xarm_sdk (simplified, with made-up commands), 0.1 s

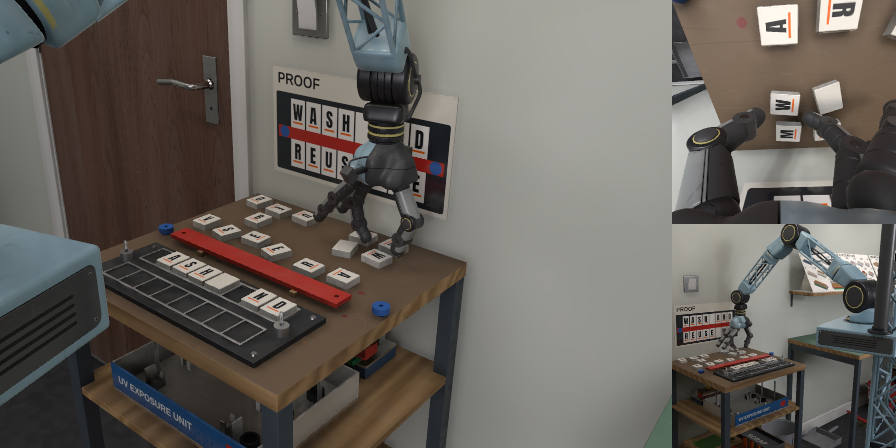R 795 -165 45, 0 -1 -100, 39 92 -1, 50, tips 0 -38 176, 30 125 157, 0 36 178, -30 125 157. Base. Camera -215 -483 524, 85 34 -40, 38 -92 2
arm.set_servo_cartesian([794.7, -164.6, 45.4, -179.4, 0.1, 157.1])
arm.set_gripper_position(280)
arm.move_thumb(0.0, -37.7, 175.9)
arm.move_index(30.3, 124.6, 156.8)
arm.move_middle(0.0, 35.8, 177.6)
arm.move_ring(-30.3, 124.8, 156.8)
base.move(0.0, 0.0, 0.0)

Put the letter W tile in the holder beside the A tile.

arm.set_servo_cartesian([794.1, -163.9, 43.2, -179.4, 0.2, 157.2])
arm.set_gripper_position(273)
arm.move_thumb(0.0, -36.7, 175.9)
arm.move_index(30.3, 124.7, 156.7)
arm.move_middle(0.0, 34.8, 178.6)
arm.move_ring(-30.3, 124.3, 156.4)
